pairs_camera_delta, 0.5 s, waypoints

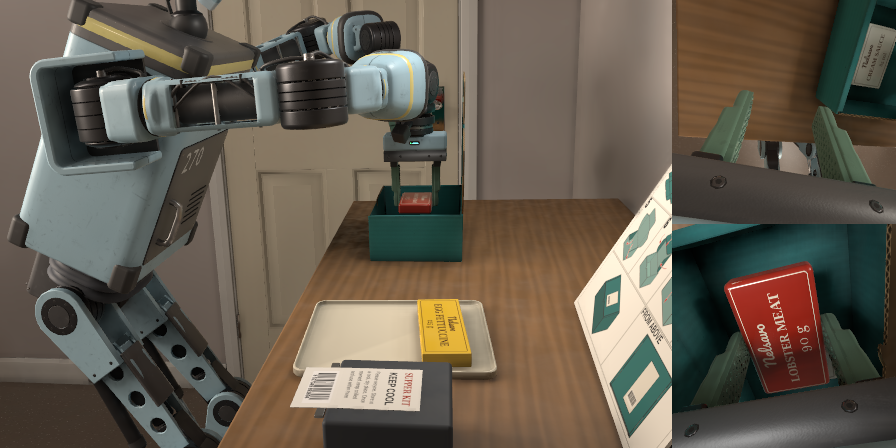R 147 -46 1280, 5 96 26, -98 0 17, 58. L 134 -196 1518, 19 98 6, -21 10 -97, 50. Base. Camera 390, -5 -96 -26

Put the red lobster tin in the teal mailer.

R: position x=+4 y=+63 z=+19 rotation rx=+0.1 ry=+0.5 rz=+0.1 grip=-4 | L: position x=+0 y=-1 z=+0 rotation rx=+0.0 ry=+0.0 rz=-0.1
